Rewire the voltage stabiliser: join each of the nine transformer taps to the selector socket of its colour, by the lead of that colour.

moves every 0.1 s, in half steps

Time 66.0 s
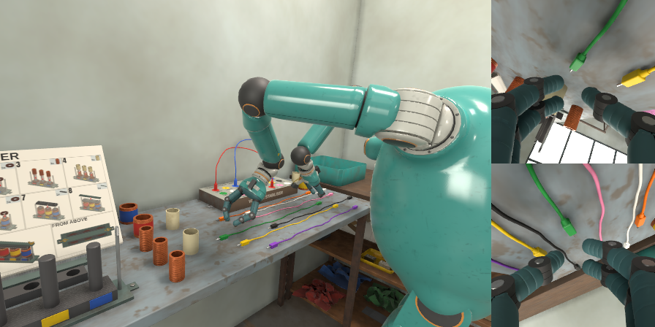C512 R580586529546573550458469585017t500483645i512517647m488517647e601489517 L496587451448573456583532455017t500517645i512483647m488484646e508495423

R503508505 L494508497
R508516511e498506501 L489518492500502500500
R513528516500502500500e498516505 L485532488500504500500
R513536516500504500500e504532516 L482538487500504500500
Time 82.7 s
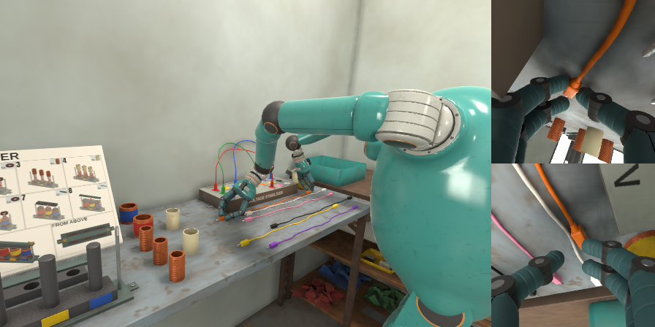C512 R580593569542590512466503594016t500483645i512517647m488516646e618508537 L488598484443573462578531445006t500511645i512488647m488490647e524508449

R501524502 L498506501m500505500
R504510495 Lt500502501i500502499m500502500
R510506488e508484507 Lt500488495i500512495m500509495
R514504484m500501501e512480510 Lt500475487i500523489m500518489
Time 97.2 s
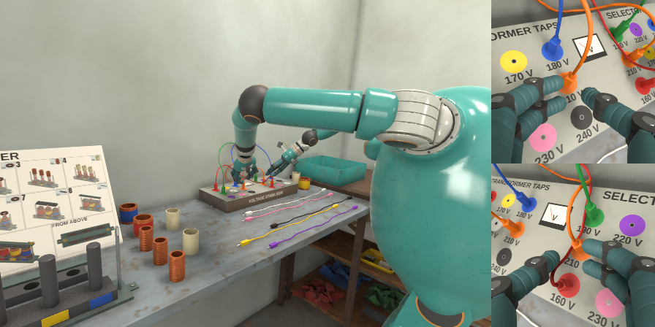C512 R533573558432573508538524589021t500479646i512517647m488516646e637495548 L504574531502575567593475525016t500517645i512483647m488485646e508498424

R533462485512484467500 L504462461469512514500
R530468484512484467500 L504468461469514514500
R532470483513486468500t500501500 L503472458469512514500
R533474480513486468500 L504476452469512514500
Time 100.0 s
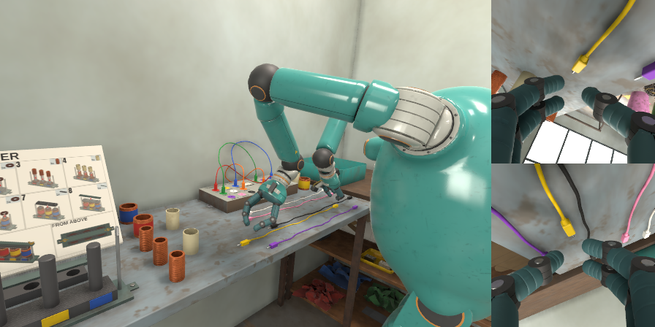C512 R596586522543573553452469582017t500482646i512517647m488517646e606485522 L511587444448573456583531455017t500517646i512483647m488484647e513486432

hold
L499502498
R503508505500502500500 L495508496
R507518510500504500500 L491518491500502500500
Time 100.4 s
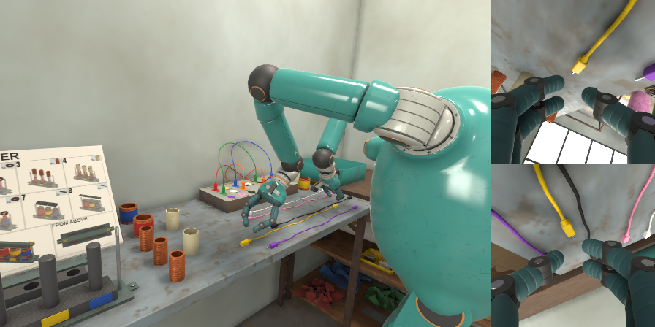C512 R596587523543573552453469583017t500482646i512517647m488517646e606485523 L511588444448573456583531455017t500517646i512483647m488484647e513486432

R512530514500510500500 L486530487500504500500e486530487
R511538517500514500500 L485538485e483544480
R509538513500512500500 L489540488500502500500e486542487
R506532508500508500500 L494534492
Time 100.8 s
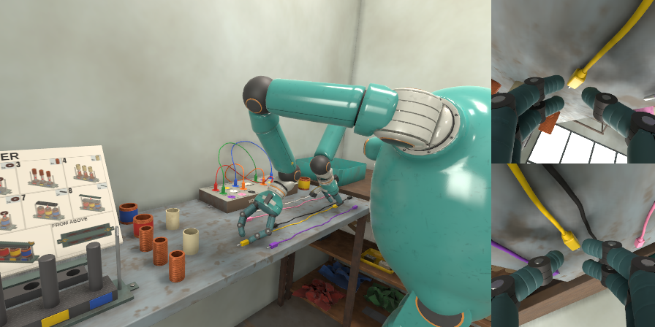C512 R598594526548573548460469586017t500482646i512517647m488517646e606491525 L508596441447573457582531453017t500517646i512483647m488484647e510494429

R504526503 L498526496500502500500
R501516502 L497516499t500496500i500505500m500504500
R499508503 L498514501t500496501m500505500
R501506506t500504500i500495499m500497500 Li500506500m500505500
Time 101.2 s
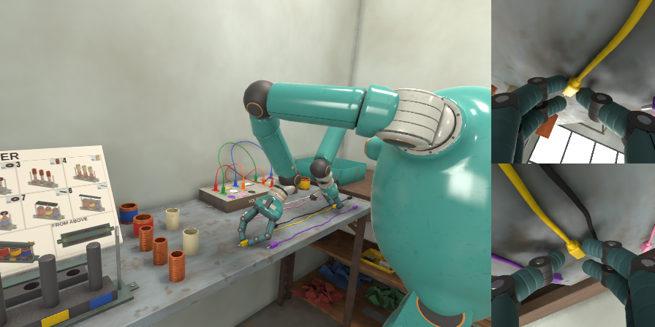C512 R599597526548573548461469587016t500483645i512517647m488516646e606494525 L508598440447573456582531452007t500511644i512486647m488487647e510497429

R499508507i500494499m500496500 Lt500498502i500503500m500505500
Rt500503501i500494500 Lt500504501i500501499m500505500
Rt500503501i500495500m500496500 Li500501499m500505500
Rt500497501i500501500m500496500 L495508503m500506500
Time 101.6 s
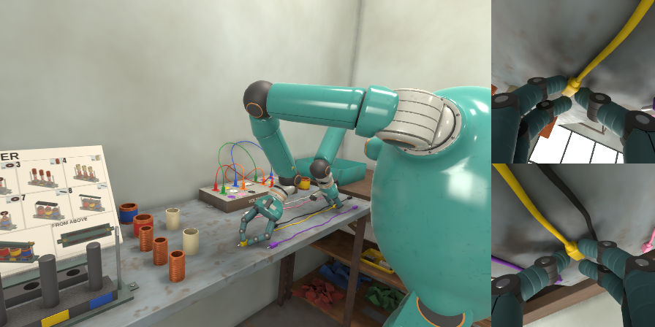C512 R599597526549573548461469587006t500489645i512513647m488512646e606495525 L508598440447573456582531452004t500510644i512486647m488492647e510497430

Rm500496500 Lt500495499i500507498m500505498
R498502505m500496500 Lt500480491i500517493m500514492
R499502503501500502500m500496500 Lt500469481i500526487m500523486
Rm500496500 Lt500468478i500529485m500524485
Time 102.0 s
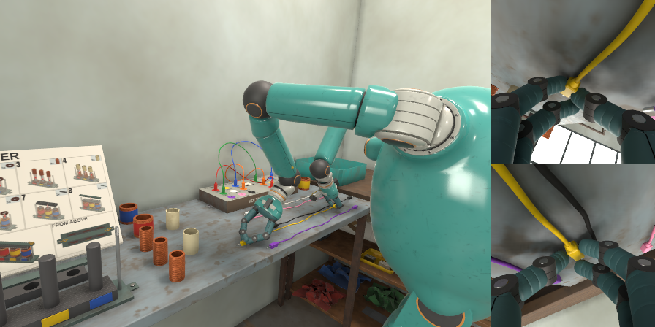C512 R599597526548573548461469587006t500488644i512514647m488508646e606494525 L508598440447573457582532453000t500506643i512487646m488501642e510497430

Rt500498501i500499500m500500499 Lt500471480
Rt500512495i500488495m500491495 Lt500472481i500530484m500516490
R499498503t500525487i500478490m500481490 L497504504i500530485
R497482504t500532478i500472484m500475485 L497486504
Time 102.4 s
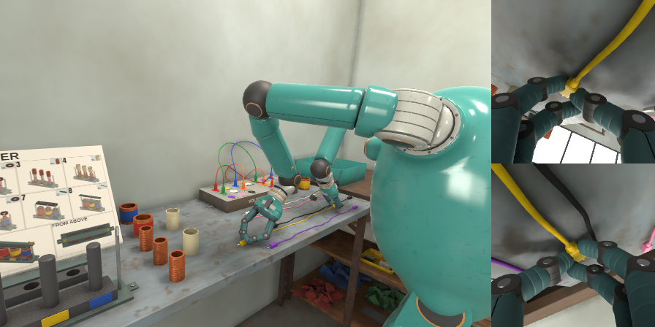C512 R599597527548573548461469587000t500493643i512512646m488499642e606494525 L508598441447573457582532452000t500505642i512486647m488503642e510497429

R496458505t500524485i500475487m500484491 L495464507502500499500
R493434513497504511500t500518490i500477489m500490495 L491436514511492499500t500475484i500531484m500514492
R491422521492508520500t500511495i500481492m500496498e553418527 L488422520521484498500t500480488i500527486m500510494
R487422527491510525500t500509496i500484493m500497499e563418530 L484422529529480498500t500486493i500523490m500506497
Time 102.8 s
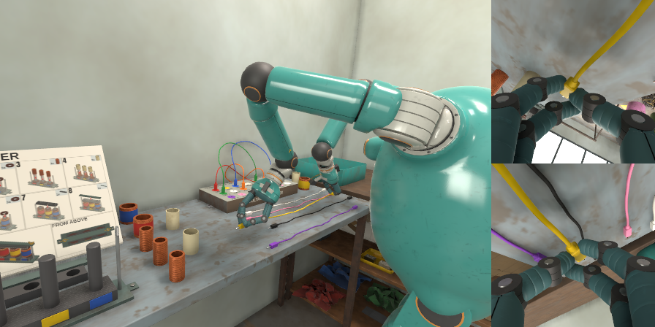C512 R597582530542580544467468589000t500493643i512513646m488498642e613482529 L506584444451578462586536463000t500505642i512486647m488502642e509487423

R484434529489510526500e569434531 L480434535530478497500t500491496i500518492m500502499
R481448533487510527500 L479448538532478497500
R478450536488510529500 L475450543532478497500m500504498
R478456536489510526500 L476458544530478497500
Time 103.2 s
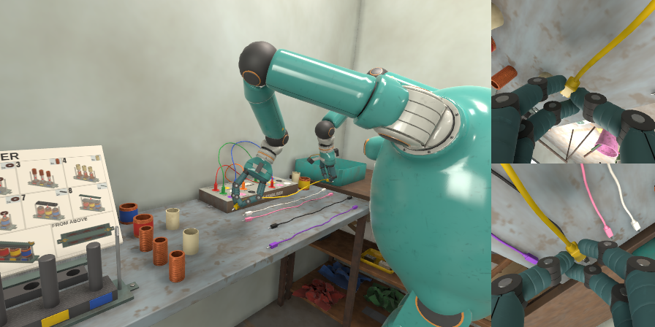C512 R593571537527590534481471594000t500492643i512513646m488498643e628470536 L501573453458587473591540486000t500506643i512486647m488500643e508478412

R478462536489510526500 L476464544531478499500
R477466537490510528500 L475468547531480499500
R477470537490510528500 L474470550530480497500
R475474538487510527500 L473472553532478497500
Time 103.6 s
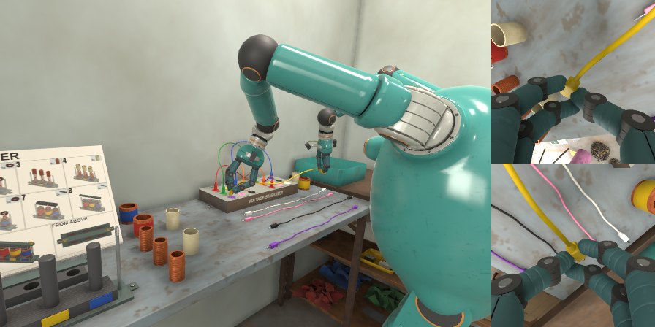C512 R587563544510596525493476597000t500492643i512513646m488498643e642467541 L496566464462592488592539510000t500506644i512486647m488500643e507475407

R474478541486512525500 L473476553532476497500e501496493
R474480541486512525500 L473480555529476496500e501498502
R471480540485512526500 L473480560528478494500
R470484541482512525500 L474486561528476492500
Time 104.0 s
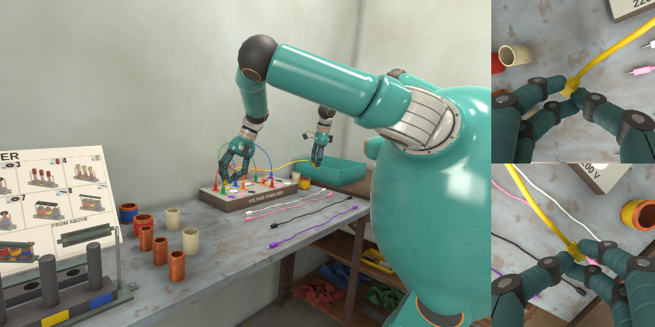C512 R581559553493599513506487599000t500492643i512513646m488498643e651469545 L490561477467594502589530535000t500506644i512486647m488500643e507475407

R465484541481512524500e523518513 L474486566528474492500
R461490537481514524500e513522511 L478488570528474492500
R457492534481514524500e507528512 L483492575528474492500
R454494529481514524500e499530512 L488494579526474493500
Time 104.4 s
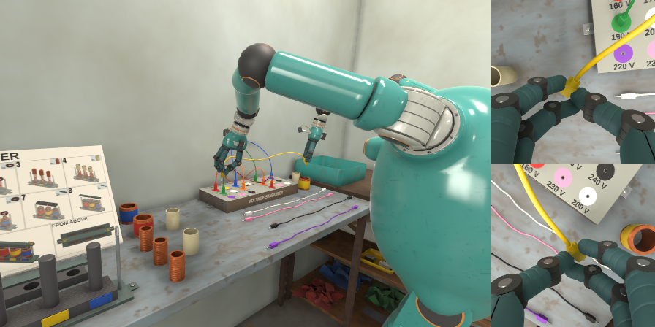C512 R571556560476597500517504598000t500492643i512513646m488498643e655474548 L486559493471595515581516557000t500506644i512486647m488500643e507479412

R450500524480516522500 L491500582526474493500
R444504523483516523500t500510496i500483493 L495500584527472495500
R440506518484516525500 L500504586527472495500
R438512515485516526500 L506508588526472498500
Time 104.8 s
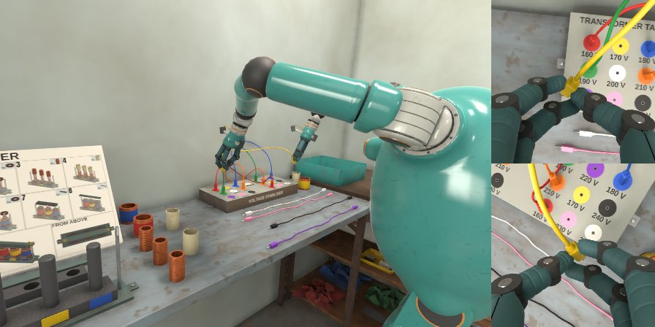C512 R558557564459591491526521594000t500492644i512512647m488498643e652482550 L485559512471592527567500574000t500506644i512486647m488500643e509484423

R439516512486516525500 L508514584527474499500
R440520511491516525500 L511518580528474501500t500486492i500522490m500507496e525520552
R441524509493516526500t500512495m500495498 L511522576530474505500t500487494i500520491m500506497
R450526508497514529500 L508524566532478508500
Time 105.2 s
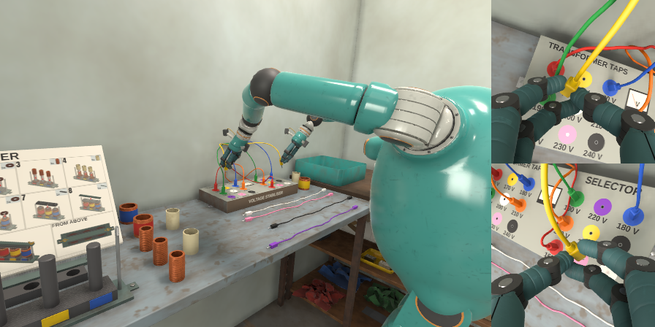C512 R545561567442581491532533589000t500492644i512512647m488498643e648491551 L487563529463585539552484584000t500506644i512486647m488501643e515488435

R461536507504510529500t500513493i500481491m500494497 L507534553532482510500t500484492i500523489m500508496
R469538510512506527500t500517491i500478490m500491495 L501538540531490515500t500480489i500526487m500511494
R477542508517502523500t500516492 L497542533525496518500t500481489
R487544505516500517500t500511495i500482492m500496498e496522500 L500544521517500516500t500487493i500521490m500506497
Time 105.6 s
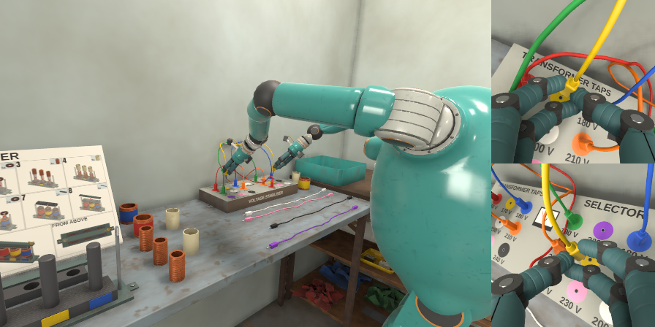C512 R539569569428569500529531591000t500492644i512512647m488497643e648499551 L487571538452571551549473583000t500506644i512486647m488502642e517495440

R495538503510500510500 L499536512510500510500t500490495i500519491m500503498
R499520503 L499518503
Rm500495498 L500506500t500487493i500517493m500504498
hold
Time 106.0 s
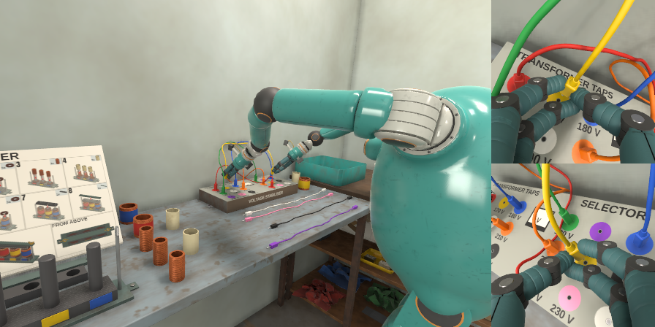C512 R538573569426567502529529591000t500492644i512512647m488498643e647502551 L487575539450568553550472582000t500506644i512486647m488501643e518499441

hold
L500502500
hold
R500502500 L500504500500502500500
R499506498498502496500 L502510499499504503500
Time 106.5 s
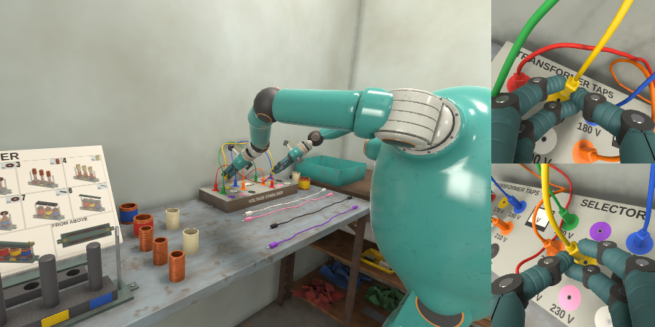C512 R538573569426567502529529591000t500492644i512512647m488498643e647502551 L487575539451568554550472582000t500506644i512486647m488501643e518500441

R498514496 L502518499497504504500
R496518497497502499500 L503524501499504503500
R500522500 L500524500
R500516500 L500518500
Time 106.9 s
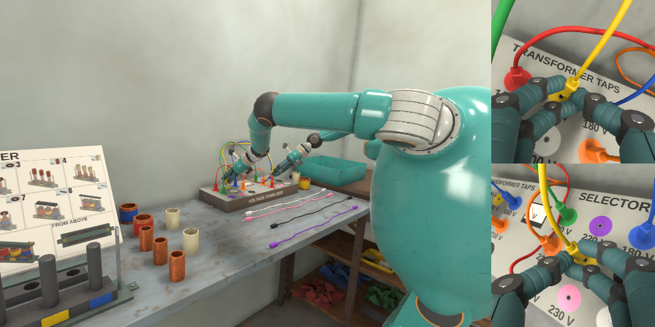C512 R538577569427568502530530590000t500492644i512512647m488498643e646504551 L487580539451568554553474581000t500506644i512486647m488501643e518503442

R500514500 L500512500
R500512500 L500512500
R500514500 L500514500
R500516500 L501516502
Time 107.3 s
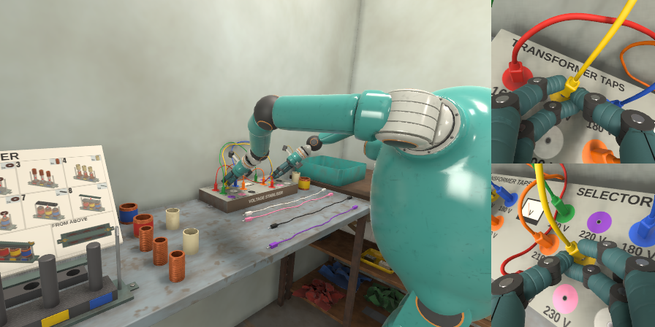C512 R538579569427568502530530590000t500492644i512512647m488498643e645506551 L487582539450568555553474581000t500506644i512486647m488501643e518505442

R500516500 L502516499t500485492i500519492m500506497
Rt500514493i500480491m500493496 L502514499t500482490i500522491m500509496
Rt500518491i500477489m500491495 L500512500t500479487i500524489m500512494
R500502500t500521488i500475487m500488493 Lt500476484i500527487m500514492
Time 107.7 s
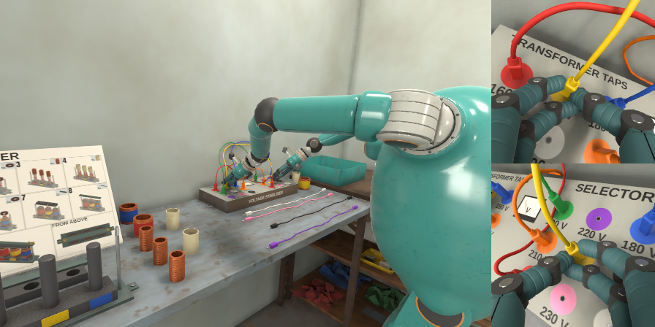C512 R538581569427568502530530590000t500492644i512512647m488497643e645508551 L488584539450567555553474581000t500505643i512486647m488502643e518506442

Rt500524485i500472485m500486491 Lt500473482i500530485m500516490
Rt500527483i500470483m500484490 Lt500471479i500532483m500517489
Rt500529480i500467481m500483488
R500506500 L500508500
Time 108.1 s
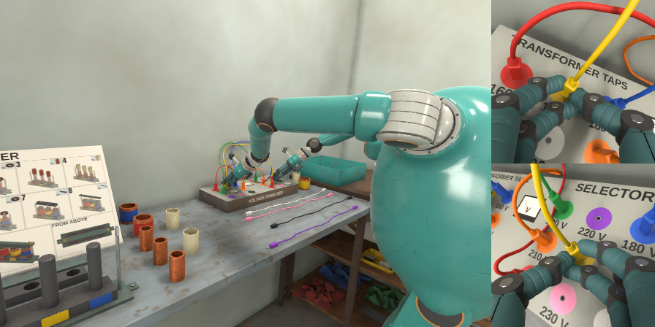C512 R538581569427568502530530590000t500493643i512512647m488495642e645508551 L487584539450567555553474581000t500504642i512486647m488503642e518506442

R500514500 L500516500t500472480i500533482
R500520500t500528481 L500524500
R500526500 L500530500
R500530500 L500532500
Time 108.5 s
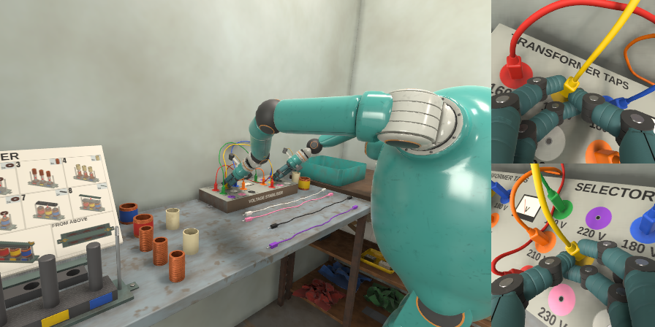C512 R538582569426567502530530591000t500493643i512512647m488495641e645510550 L487585539450567555553473580000t500504642i512486647m488503642e519508443

R500530500 L500534500
R503528501 L502530499
Rt500529479i500469483 L502532499
R502530499
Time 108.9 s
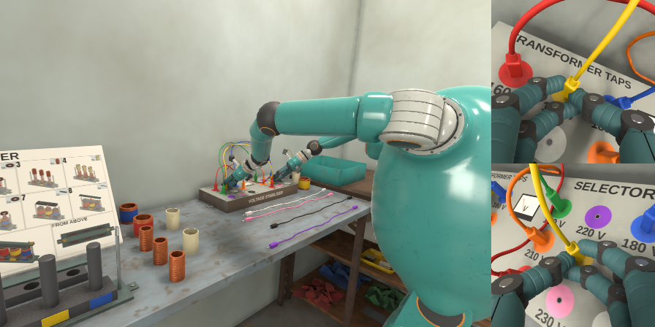C512 R538583569425566503530530591000t500493643i512512646m488495641e645511550 L487586539449566555553473580000t500504642i512486647m488503642e519509443

L500532500
hold
R503528501
hold
R503524501 L502524499
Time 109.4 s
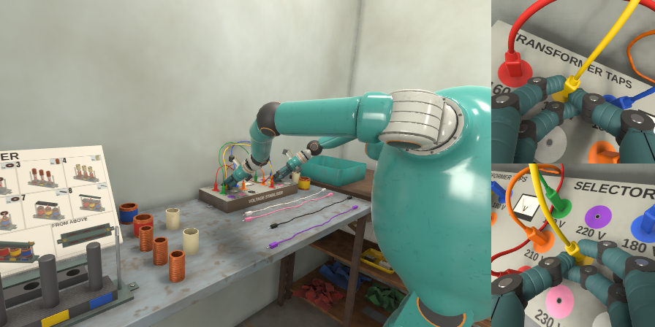C512 R537583569425566503530530591000t500494642i512512646m488494641e645511550 L487586539449566555553473580000t500504642i512486647m488504642e519509443

R503516501 L502516499
R503508501 L500510500
R503502501 L500504500
R503500501 L502500499
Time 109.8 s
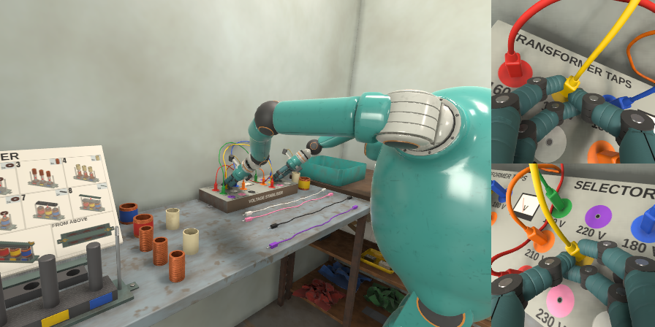C512 R538583569426567502530530590000t500494642i512512647m488494641e645510551 L487586539450567555553474581000t500504642i512486647m488504642e518508443

R503496501 L500498500e504488503
R503496501 L500496500499500498500
Lt500474483i500531484m500514491
Lt500479487i500527487m500510494
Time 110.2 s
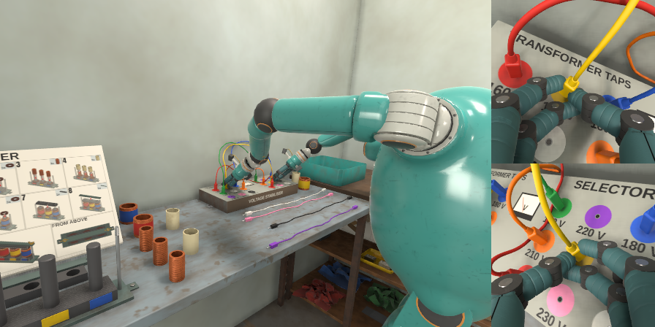C512 R538583569427568502530530590000t500494642i512512647m488494641e645508551 L487586539451568554553474581000t500504642i512485648m488504642e518506443

Lt500477485i500529485m500512492
Lt500474482i500532483m500515491
R502504499 L501506497t500472480i500534482m500517489
R504516498 L503516496
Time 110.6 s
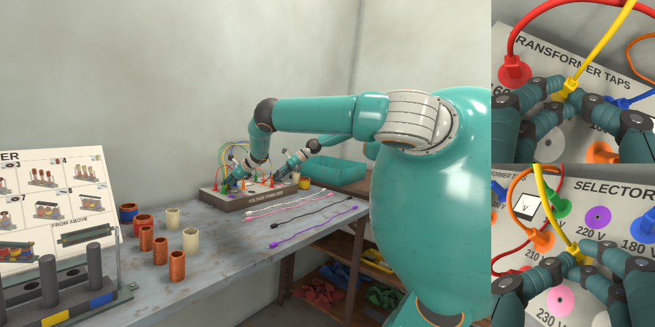C512 R537583569427568502530530591000t500494642i512513647m488494641e645509551 L487585539451568555553473581000t500503642i512485648m488503642e519506443

R504520498t500515492i500483493m500492495 L503520496t500485491i500518492m500509495
R504516498499500498500t500500501i500500501m500499500 L503516496t500501500i500501500m500500501
R504512498t500499500i500502500m500501500 L502510499t500502500i500499500m500498500
R504506498t500498500i500503500m500502500 L502506499t500502500i500497500m500498500
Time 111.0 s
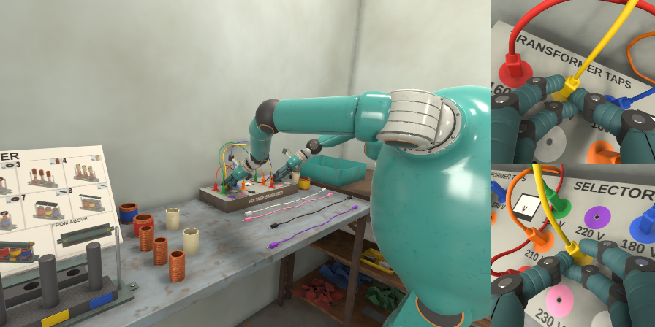C512 R538583569426568502530530591000t500491644i512514648m488496642e645510551 L487586539450567555553474581000t500506643i512484648m488501643e519507443

R502504499t500498499i500503499m500503499 L502502499t500502500i500496500m500497500
R502500499t500495500i500504499m500511501 L502498499t500506501i500495499m500489502
R506492499t500495501i500503499m500515503 L504490495t500508502i500497499m500487503
R514478497t500494502i500500499m500515504 L510478488t500508502i500501499m500487503
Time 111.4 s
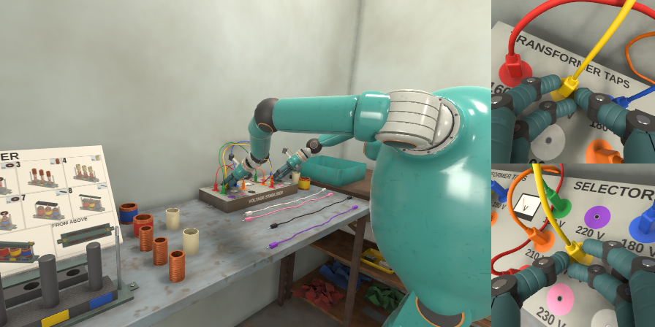C512 R538582569427568502530530590007t500487643i512518647m488504643e645508551 L488584539451568554553474581008t500511644i512479647m488494644e518506442

R523466497502498495500t500496502i500499500m500511504e514452504 L513466482494504501500t500506501i500504499m500491502
R526454498504494486500e507436501 L517456480485510501500
R526454498507492478500t500498501m500504501e501436497 L516456478476514501500m500496501
R526460498508490473500e494442494 L514462479470518500500t500501501
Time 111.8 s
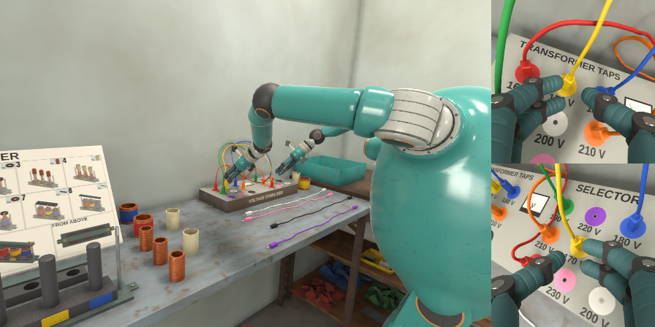C512 R544573569433574502530524592015t500483645i512517647m488515646e647496551 L491575534453572551558482579016t500517645i512483647m488485646e517495440

R524468499510490472500e490450490 L512470480469520501500
R522470499510490472500 L512470480469522501500
R525474496510490472500 L512474480467522502500
R528480497510490472500 L513480477468520503500
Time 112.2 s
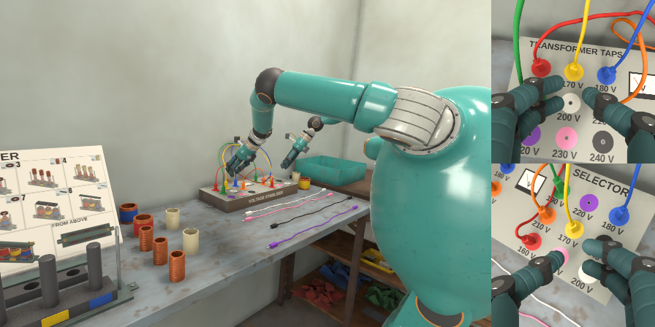C512 R549566568449586504526511596016t500483645i512517647m488516646e645486549 L493569530459582540570500571017t500517646i512483647m488484646e518487439

R526480498510490472500 L514482479468520503500
R528480497510490472500 L512482476467522502500
R530486497510490472500 L514486475469522501500
R532488497510490472500 L513488473470520503500
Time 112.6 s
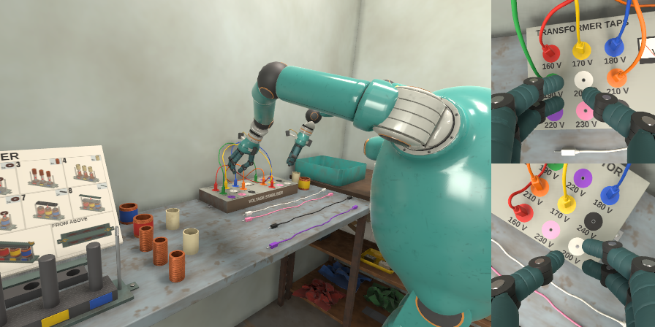C512 R556563568467594507520499598017t500483645i512517647m488516646e643480547 L497565524463589526581517557017t500517646i512483647m488484646e519483440

R531492495510490472500 L513492473468520503500
R534494496510490472500 L515494472468522503500
R536496495510490472500e481478485 L516496471469520501500
R537498494510490472500e480478483 L516498471469520501500
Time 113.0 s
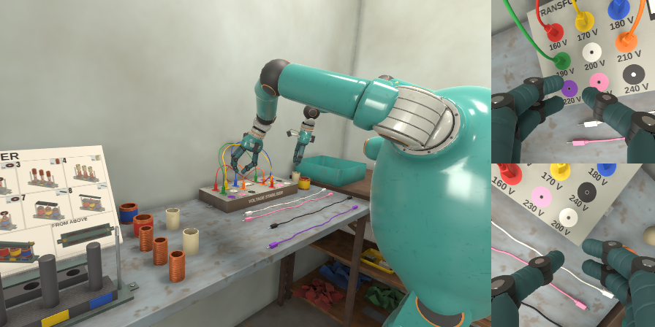C512 R564561567486598513511488599017t500483645i512517647m488516646e639475544 L500564518464593511588530538017t500517646i512483647m488484646e521482441

R537502494510490472500 L516502471468520503500
R538504496510490472500 L515504469468520503500
R540508495510490472500 L516508467470520503500
R540510495512490471500 L518510466470522503500
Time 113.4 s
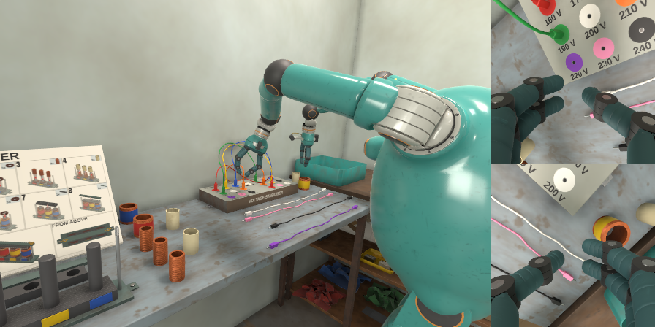C512 R573562566505598520500479598017t500483645i512517647m488516646e636472541 L503564510462592495591538516017t500517646i512483647m488484646e524481444

R542514494512490471500 L517512464468522503500
R544516493510488472500 L518516466467520502500
R546518494510490472500 L520518465467520502500
R545522494510490472500e486510499 L519522463470520503500
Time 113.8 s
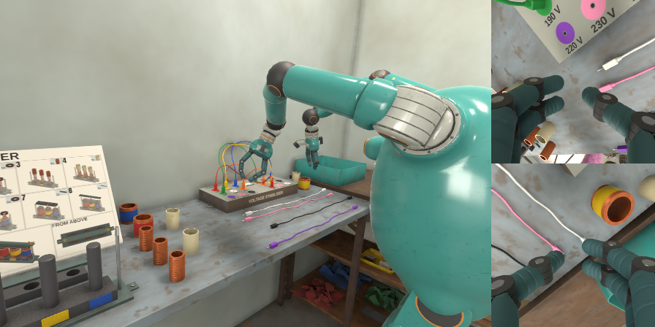C512 R583565565523593530487473595017t500483645i512517647m488516646e632472539 L507567502459589480591541492017t500517646i512483647m488484646e526482447

R544528493510490472500e488520502 L519528463470520503500
R545534492510490472500e490530507 L519532463468520503500
R542534494511490474500e487532505 L518532466468520503500
R544546493510490472500 L520544465467522502500
